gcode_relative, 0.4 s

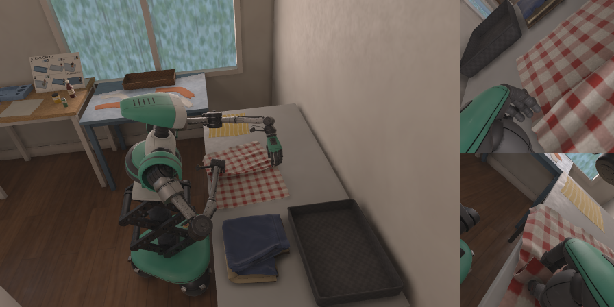R 329 -20 14, 0 4 -100, -1 100 4, 0, tips 17 45 122, 21 57 125, 5 53 124, -13 51 122, -28 52 110. L 652 35 38, 0 -1 -100, -7 100 -1, 63, tips 15 -8 125, 21 -85 125, 4 -85 125, -13 -86 122, -28 -88 109. Base. Camera 318 -1284 1173, 6 78 -62, 99 -13 -6

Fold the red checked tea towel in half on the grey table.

T2 G91 G1 X-2.7 Y1.8 Z-5.6 A0.0 B-0.7 C2.6 S49.9
T2 M100 (thumb) 0.0 -5.2 0.1
T2 M100 (index) 0.0 6.7 0.0
T2 M100 (middle) 0.0 6.7 0.0
T2 M100 (ring) 0.0 6.7 0.0
T2 M100 (little) 0.0 7.1 0.1
